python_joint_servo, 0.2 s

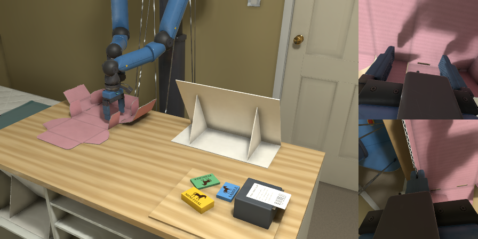R joints -33 1 94 0 -95 -56, 387 -17 68, 1 0 -100, 100 -2 1, 2. L joints -17 20 64 0 -84 -75, 528 81 38, 0 0 -100, -100 2 0, 90. Torso joints 797. Base. Camera 1669 1103 737, -78 -45 -44, -51 86 0
right.servo_j([-0.575, 0.019, 1.643, -0.004, -1.651, -0.973])
right.gripper.move(0.002)
left.servo_j([-0.290, 0.344, 1.117, 0.003, -1.461, -1.306])
left.gripper.move(0.090)
torso.move(0.797)
base.move(0.000, 0.000, 0.000)

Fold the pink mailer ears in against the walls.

right.servo_j([-0.569, 0.030, 1.591, 0.002, -1.621, -0.971])
right.gripper.move(0.000)
left.servo_j([-0.262, 0.506, 0.877, 0.004, -1.385, -1.325])
